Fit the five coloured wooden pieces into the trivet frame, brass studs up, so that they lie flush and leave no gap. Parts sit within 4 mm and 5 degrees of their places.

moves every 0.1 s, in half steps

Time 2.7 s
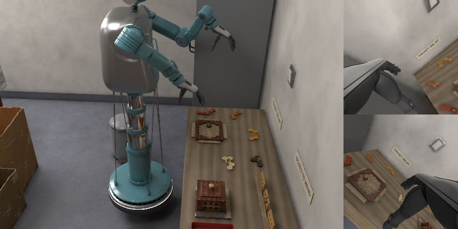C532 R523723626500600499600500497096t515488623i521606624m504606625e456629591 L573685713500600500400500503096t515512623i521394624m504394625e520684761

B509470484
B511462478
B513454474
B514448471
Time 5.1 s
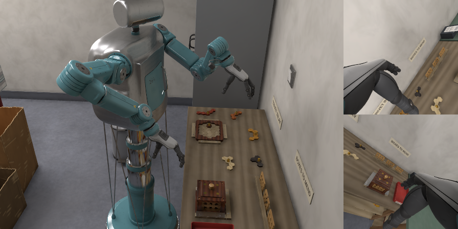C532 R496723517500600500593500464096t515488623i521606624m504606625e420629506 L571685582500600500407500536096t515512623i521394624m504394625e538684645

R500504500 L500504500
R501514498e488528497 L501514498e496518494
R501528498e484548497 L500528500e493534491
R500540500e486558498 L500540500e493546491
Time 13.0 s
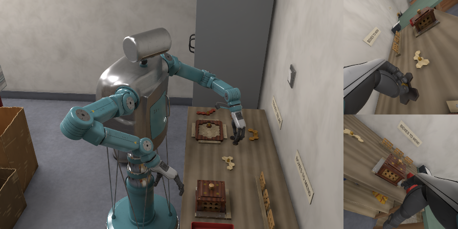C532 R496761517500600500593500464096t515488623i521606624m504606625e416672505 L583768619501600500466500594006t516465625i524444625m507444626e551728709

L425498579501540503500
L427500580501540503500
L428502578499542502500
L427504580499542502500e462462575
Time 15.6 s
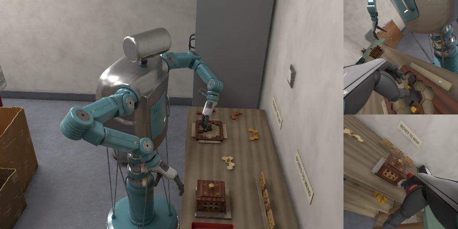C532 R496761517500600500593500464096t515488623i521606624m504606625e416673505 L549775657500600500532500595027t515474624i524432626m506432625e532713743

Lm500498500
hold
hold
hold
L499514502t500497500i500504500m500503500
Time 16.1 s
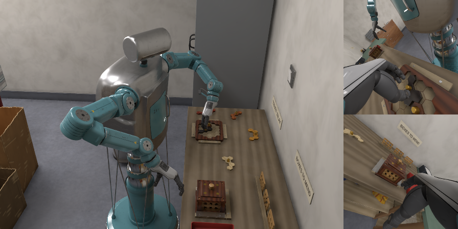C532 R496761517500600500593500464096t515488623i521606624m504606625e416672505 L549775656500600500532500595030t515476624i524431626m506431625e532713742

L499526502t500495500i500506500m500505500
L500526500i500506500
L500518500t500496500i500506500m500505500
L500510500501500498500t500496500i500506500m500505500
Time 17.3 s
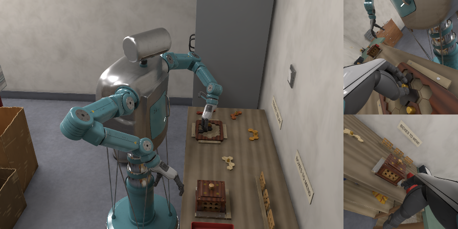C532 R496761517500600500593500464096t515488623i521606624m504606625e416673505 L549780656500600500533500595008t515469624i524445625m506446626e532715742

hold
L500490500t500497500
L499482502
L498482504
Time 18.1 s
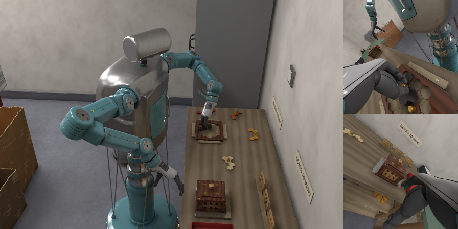C532 R496761517500600500593500464096t515488623i521606624m504606625e416672505 L548776658499600499533501594007t515468625i524447625m506445625e531713743

hold
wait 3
L498500499502496501500
L499502497505490498500
L500504496503490497500
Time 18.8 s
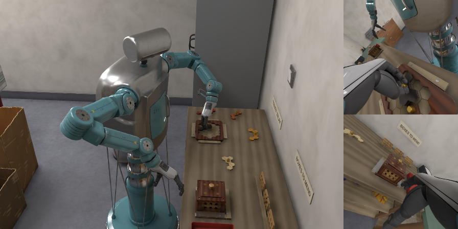C532 R496761517500600500593500464096t515488623i521606624m504606625e416672505 L548777658500600501530499595007t515468625i524447625m506445625e531713743

L499506497
L500510500
L500510500500502500500
L499510502
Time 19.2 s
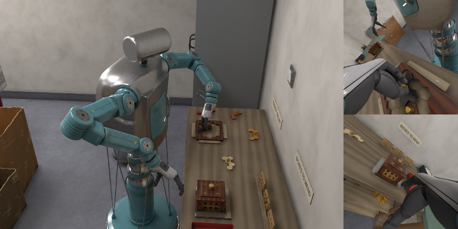C532 R496761517500600500593500464096t515488623i521606624m504606625e416672505 L548778657501600502528498596007t515468625i524447625m506445625e531714743

L498508504500504500500
L499506502
hold
hold
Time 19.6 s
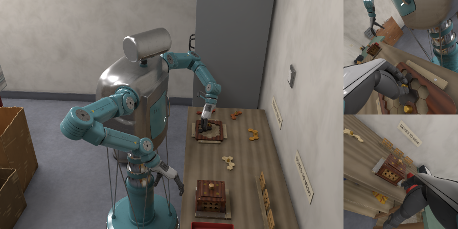C532 R496761517500600500593500464096t515488623i521606624m504606625e416672505 L548780658501600502530498595007t515468625i524447625m506445625e531714743

hold
Lt500498500i500501500
L500500500500502500500t500499500i500500501m500501500
L500498500t500501500i500499500m500499500
L500496500t500502500i500498500m500498500
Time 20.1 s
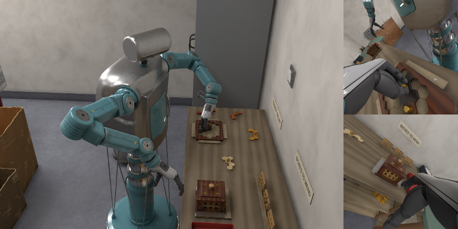C532 R496761517500600500593500464096t515488623i521606624m504606625e416673505 L548779658501600502531498595009t515469625i524446626m506444625e531714743

L500486500t500503500i500495500m500497500
L506474500500496500500t500503500i500497500m500497500
L535470495500482500500t500507500i500489500m500490500
L565474491500468500500t500507500i500488500m500489500
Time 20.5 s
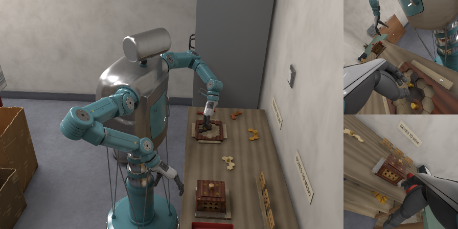C532 R496761517500600500593500464096t515488623i521606624m504606625e416672505 L553774657500600502522498597022t515474625i524438626m506437625e531713743

L588484487500458500500t500504499
L599492486498454499500m500496500
L603494483498452499500
L604496485498452499500
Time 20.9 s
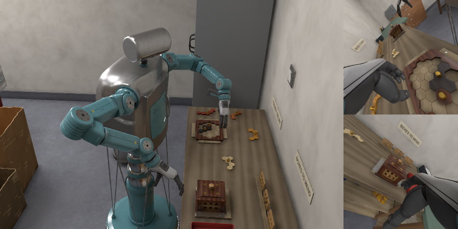C532 R496761517500600500593500464096t515488623i521606624m504606625e416673505 L574772654500600501488499599030t515476624i524431626m506431625e535716739

L604498485498450499500
L602500485498450499500e529516462
L603502483499452497500e533514458
L602502485501452498500
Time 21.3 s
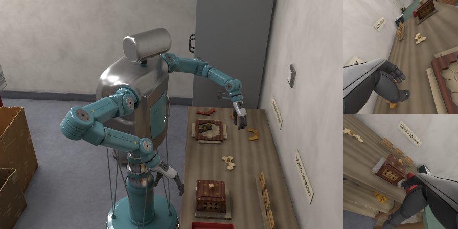C532 R496761517500600500593500464096t515488623i521606624m504606625e416673505 L596772651499600500454500589031t515476624i524431626m506431625e542720730

L599504486501452498500
L595506486501454498500
L579508488501462498500
L562510492501472498500
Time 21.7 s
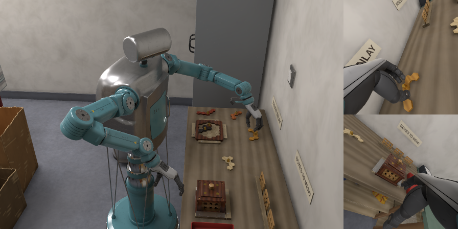C532 R496761517500600500593500464096t515488623i521606624m504606625e416672505 L614774648499600500429499571031t515476624i524431626m506431625e548723719

L539512495501482498500
L519514497501490498500
L507510499
L501506498
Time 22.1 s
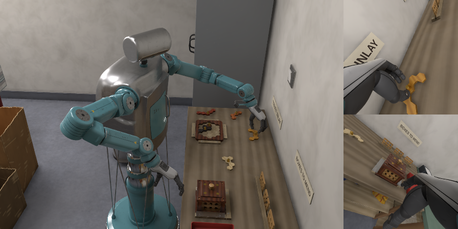C532 R496761517500600500593500464096t515488623i521606624m504606625e416672505 L618776647500600500425500566031t515476624i524431626m506431625e550725714

hold
hold
hold
L500514500t500498500i500505499m500503500
L500526500t500496500i500507499m500505500
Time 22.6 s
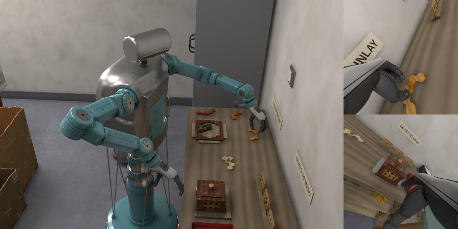C532 R496761517500600500593500464096t515488623i521606624m504606625e416672505 L618777647500600500425500566029t515476624i524432626m506431625e550725714

L500526500i500506500m500505500
L501520503t500496500i500504500m500505500
L500510500t500497500i500504500m500505500
Lt500497500i500505500m500505500
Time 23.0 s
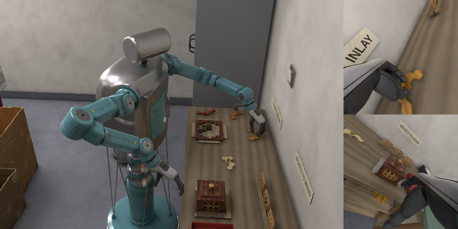C532 R496761517500600500593500464096t515488623i521606624m504606625e416672505 L618781647500600500425500566018t515471624i524439625m506438625e549727713

Lt500497500i500505500m500505500
Lt500496500i500505500m500505500
Lt500496500i500505500m500505500
Lt500496500i500505500m500505500
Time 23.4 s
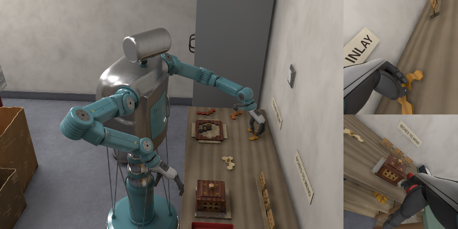C532 R496761517500600500593500464096t515488623i521606624m504606625e416672505 L618781647500600500425500566008t515467624i524445626m506444626e549727713

Lt500501500m500501500
Lt500498499i499501499m500501499
hold
L500498500
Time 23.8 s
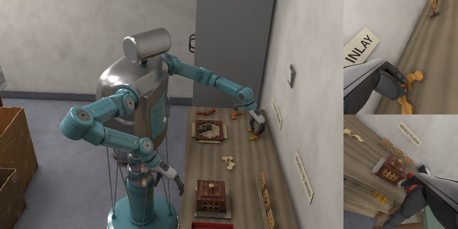C532 R496761517500600500593500464096t515488623i521606624m504606625e416672505 L618781647500600500425500566007t515468624i524446625m507445625e549727713

L500484500
L496468500500502500500
L471452501500514500500
L442446504500530500500
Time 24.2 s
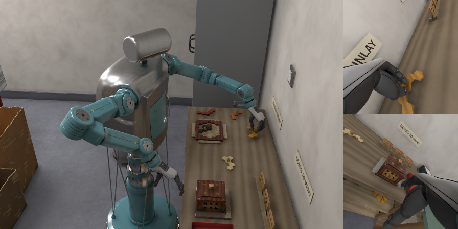C532 R496761517500600500593500464096t515488623i521606624m504606625e416672505 L616775647500600500428500569007t515467624i524446625m507445625e549725716

L413456505500542500500
L397472507500550500500
L392482504499554502500
L390490503499554502500
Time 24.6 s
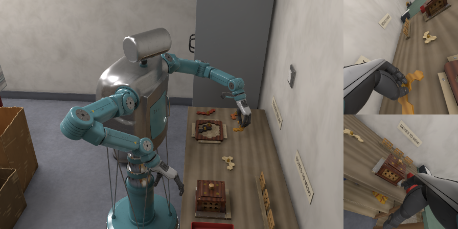C532 R496761517500600500593500464096t515488623i521606624m504606625e416672505 L596768648501600500455500589007t515467624i524446625m507445625e544720728

L389498505499554502500
L389502505499554502500e476480536
L392508504499554502500e479482528
L400514505501550503500
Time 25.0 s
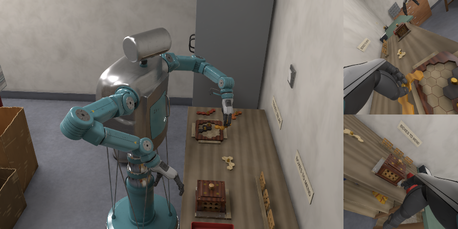C532 R496761517500600500593500464096t515488623i521606624m504606625e416672505 L572768649501600500493500600007t515467624i524446625m507445625e538716736

L420526505501540503500
L445534503499528502500
L471532501499514502500
L489526500
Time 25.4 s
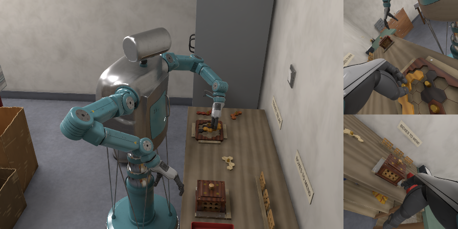C532 R496761517500600500593500464096t515488623i521606624m504606625e416673505 L560774650500600500515500599007t515467624i524446625m507445625e536717738

L498514499
L500506500
hold
hold
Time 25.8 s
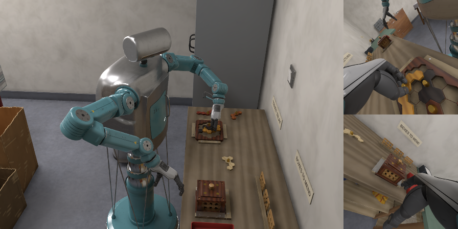C532 R496761517500600500593500464096t515488623i521606624m504606625e416673505 L559776650500600500515500599007t515467624i524446625m507445625e536718737

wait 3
L501502498
L500502496
L498506495500498500500
L499508497
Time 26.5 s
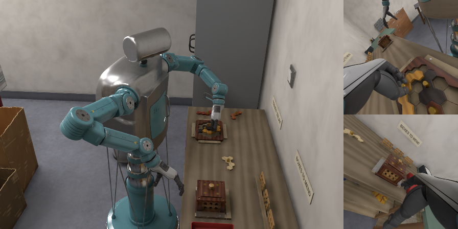C532 R496761517500600500593500464096t515488623i521606624m504606625e416673505 L559777649500600500514500599007t515467624i524446625m507445625e536719737

L500510500
L502510501500504500500
L502510501500506500500
L500508500500506500500
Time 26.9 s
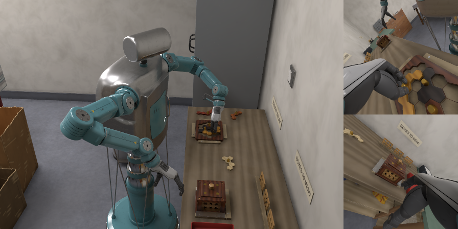C532 R496761517500600500593500464096t515488623i521606624m504606625e416673505 L560779649500600500517500599007t515467624i524446625m507445625e536720736

L499506502500506500500
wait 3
Lt500499500i500501500
Lt500499500i500501500m500501500
L501498498t500501500i500499500m500499500
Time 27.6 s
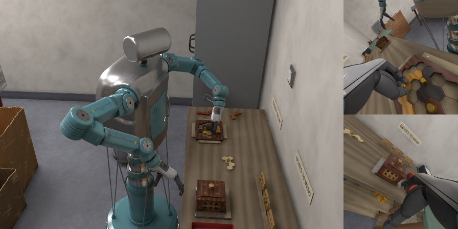C532 R496761517500600500593500464096t515488623i521606624m504606625e416673505 L560780650500600500519500598008t515468624i524446626m507445625e536720736

L500496500t500502500i500498500m500498500
L502484501t500503500i500497500m500497500
L502472494500498500500t500503500i500496500m500497500
L507470464500492500500t500508500i500488500m500489500
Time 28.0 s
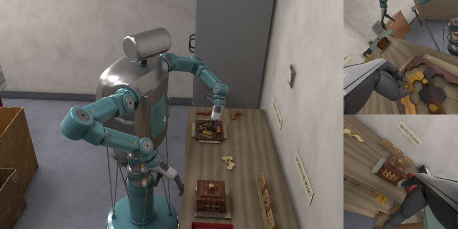C532 R496761517500600500593500464096t515488623i521606624m504606625e416673505 L560776649500600500518500598014t515471624i524443625m507442625e536719736

L512474431502484501500i500488500m500488500
L519482408500478500500t500504500m500491500
L521490400500476500500t501500500
L520496396500474500500t500499500
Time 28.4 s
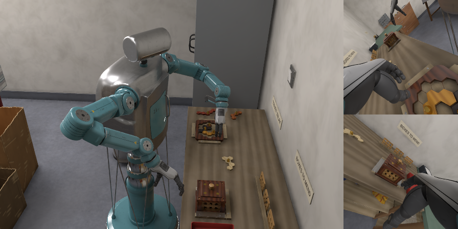C532 R496761517500600500593500464096t515488623i521606624m504606625e416673505 L563773631499600500504500600031t515476624i524431625m507431625e544726723

L518498395501474498500
L518500395499474497500
L520502396499474497500
L519504397498474499500
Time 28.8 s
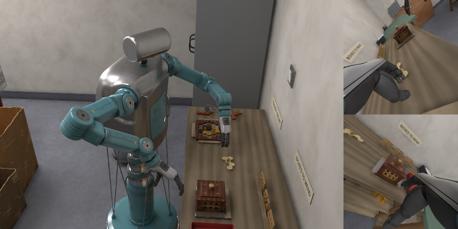C532 R496761517500600500593500464096t515488623i521606624m504606625e416673505 L567773609500600501485499599030t515476624i524431625m507430625e550732702

L519506404498476499500e513510408
L515508419500480500500
L511510437501486498500
L507514462499490497500
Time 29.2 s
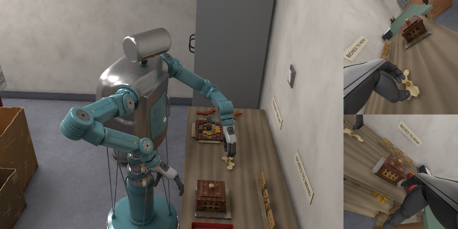C532 R496761517500600500593500464096t515488623i521606624m504606625e416673505 L571774591500600501470499595030t515476624i524431625m507430625e552734684

L503516482
L502512494
L503506499500500500500
L500502500
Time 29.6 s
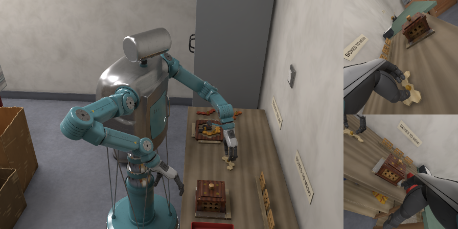C532 R496761517500600500593500464096t515488623i521606624m504606625e416672505 L571776588500600500468500595030t515476624i524431625m507430625e551735682

hold
hold
hold
L500512500t500495500i500505500m500505500
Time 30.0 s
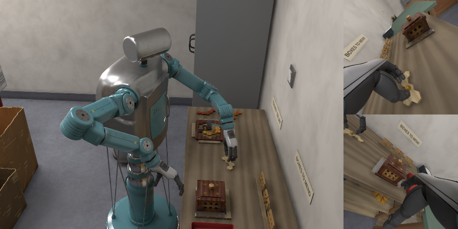C532 R496761517500600500593500464096t515488623i521606624m504606625e416672505 L571777588500600500468500595030t515476624i524431625m507431625e551735682

L499524502
L499524502i500506500m500505500
L502518501t500496500i500506500m500505500
L500510500i500506500m500505500
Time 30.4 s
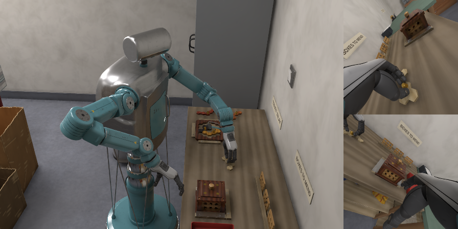C532 R496761517500600500593500464096t515488623i521606624m504606625e416672505 L571781589500600500468500595017t515470624i524439626m507438626e550737682

Lt500497500i500506500m500506500
Lt500496500i500506500m500506500
Lt500496500i500506500m500506500
Lt500496500i500506499m500506499
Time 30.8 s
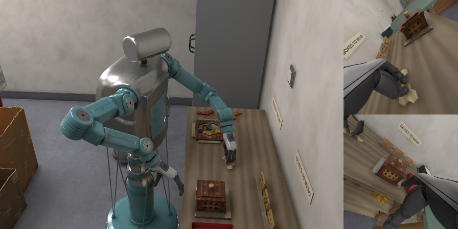C532 R496761517500600500593500464096t515488623i521606624m504606625e416672505 L571781589500600500468500595008t515467625i524445626m507444626e550737682

Lt500498499i499502499m500502499
hold
Li500499500
Lt500497499
L500498500
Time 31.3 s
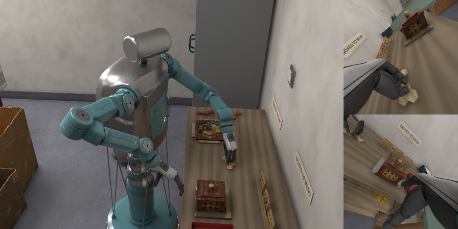C532 R496761517500600500593500464096t515488623i521606624m504606625e416673505 L571781589500600500468500595007t515467624i524446625m507444626e550737682

L500486500
L500470504
L497456527500506500500
L493450553500514500500
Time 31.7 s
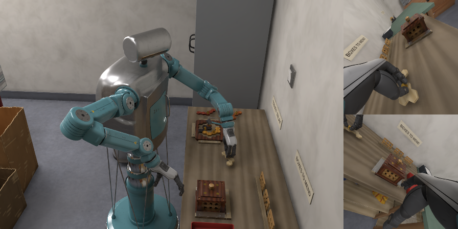C532 R496761517500600500593500464096t515488623i521606624m504606625e416673505 L571774593500600500471500596007t515467624i524446625m507444626e551735685

L490458576500520500500
L487472592499522502500
L487482599499524502500
L486488600502526501500
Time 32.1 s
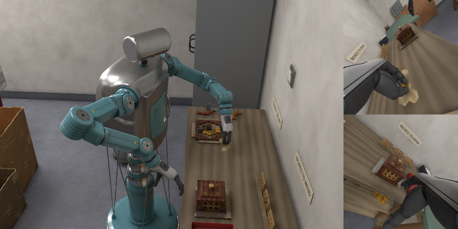C532 R496761517500600500593500464096t515488623i521606624m504606625e416672505 L568768612501600500487501599007t515467624i524446625m507444626e551731703

L485492602502526501500
L485496602502526501500
L485498602499526502500
L487500603499526502500
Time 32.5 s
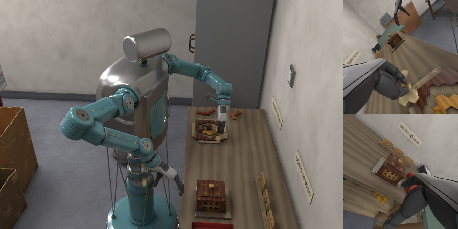C532 R496761517500600500593500464096t515488623i521606624m504606625e416672505 L565767634500600500506500600007t515467624i524446625m507444626e545724723

L487504603502524501500
L486508600502524501500
L487512597502524501500
L488514590499522502500
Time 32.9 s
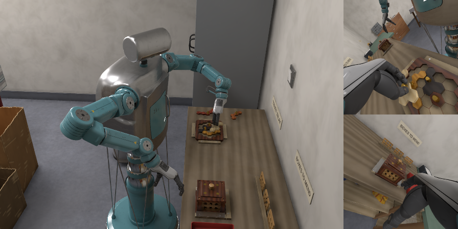C532 R496761517500600500593500464096t515488623i521606624m504606625e416672505 L562769655501600500524500597007t515467624i524446625m507444626e536716738

L490522570499518502500
L493530547502512501500
L497530523
L501522507
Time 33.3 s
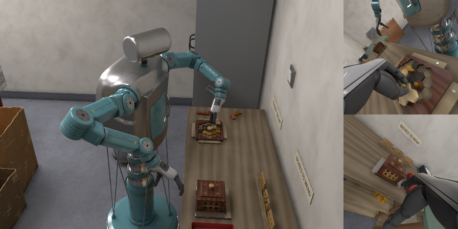C532 R496761517500600500593500464096t515488623i521606624m504606625e416672505 L561775664500600500531500595007t515467624i524446625m507444626e532712743

L500514500
L500506500
L500502500500502500500
hold
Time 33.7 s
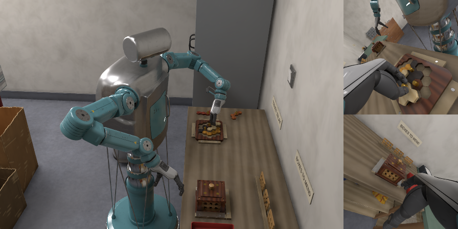C532 R496761517500600500593500464096t515488623i521606624m504606625e416672505 L561776664500600500531500595007t515467624i524446625m507444626e532713743

hold
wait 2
L498500499498498499500
L498502499493498501500
L497506501493498501500
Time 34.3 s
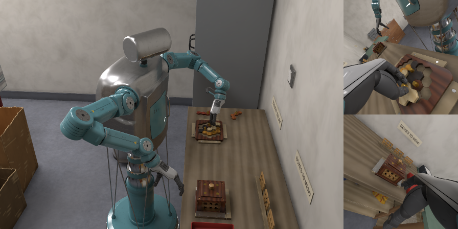C532 R496761517500600500593500464096t515488623i521606624m504606625e416673505 L561776664499600497530503595007t515467624i524446625m507444626e531713743

L498508499
L500510500498500499500
L500510500
L500510500
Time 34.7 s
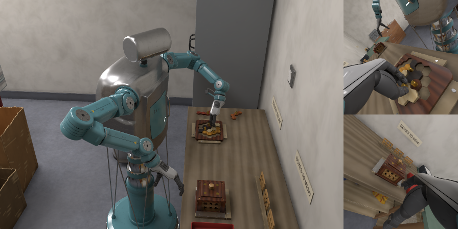C532 R496761517500600500593500464096t515488623i521606624m504606625e416673505 L560778664500600496530504595007t515467624i524445626m507444626e531714743

L502510501500502500500
L503508499
L500498500
L498492499500498500500
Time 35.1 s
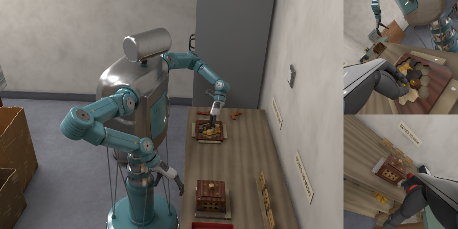C532 R496761517500600500593500464096t515488623i521606624m504606625e416673505 L561779664500600496531504595007t515467624i524445626m507444625e531714743

Lt500498500i499502499
L500500500
hold
hold
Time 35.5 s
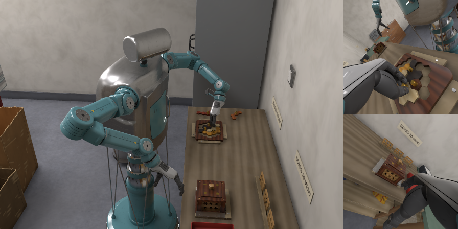C532 R496761517500600500593500464096t515488623i521606624m504606625e416673505 L561779664500600496530504595007t515467624i524446625m507444625e531714743

L500494500
L500490500
L500488500
L500490500
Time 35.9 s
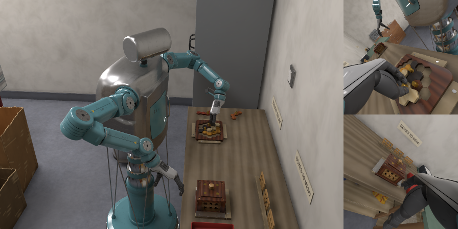C532 R496761517500600500593500464096t515488623i521606624m504606625e416672505 L560777664500600496530504595007t515467624i523446625m507444625e531713743

hold
hold
L500498500
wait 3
L502502501502502501500
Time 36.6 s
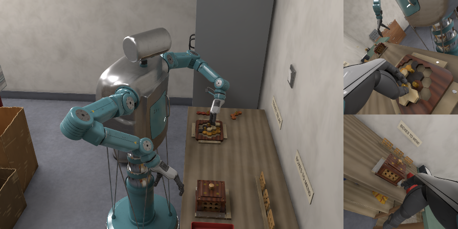C532 R496761517500600500593500464096t515488623i521606624m504606625e416672505 L560776664500600496530504595007t515467624i523446625m507444625e531713744

L503502499505502504500
L503504499
L501508498
L500510500
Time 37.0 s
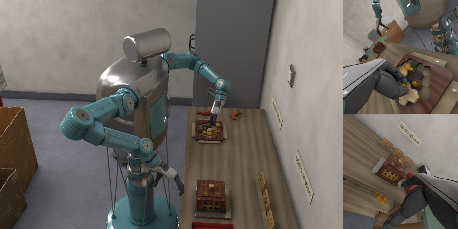C532 R496761517500600500593500464096t515488623i521606624m504606625e416673505 L561777663498600498531503595007t515467624i523446625m507444625e532714742

L500512500
L500510500
L502510501
L500500500
